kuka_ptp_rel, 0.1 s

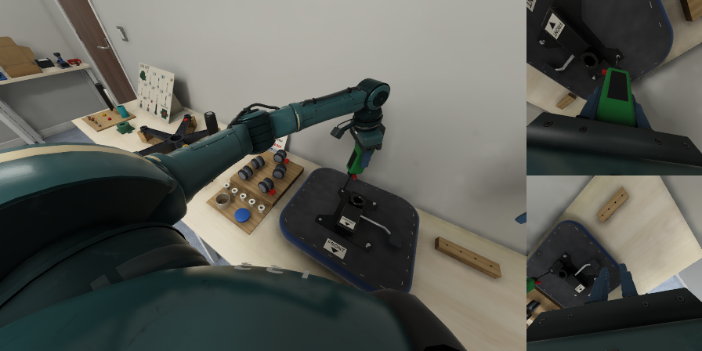R joints 90 46 -75 95 -95 103 -104, 502 -244 313, 10 -5 -99, -47 -88 -1, 20. L joints 78 11 -66 53 72 -85 -16, 631 56 223, 16 -23 -96, 81 58 0, 42. Torso joints 410. Base. Head 37 46. Camera 92 48 590, 56 42 -71, 60 -80 0

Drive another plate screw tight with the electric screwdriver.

L: PTP_REL {A1 0.31, A2 -0.14, A3 0.02, A4 -0.01, A5 -0.07, A6 -0.39, A7 0.59}
L: GRIP(30.0)
